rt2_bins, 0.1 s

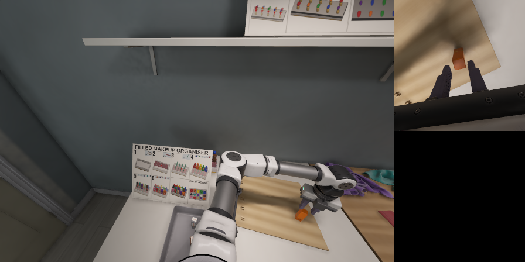R 584 -447 104, 0 0 -100, -44 -90 0, 30. Base. Camera 257 9 715, 82 8 -57, 10 -99 0

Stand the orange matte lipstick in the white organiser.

0 128 128 120 128 128 128 185 128 128 128
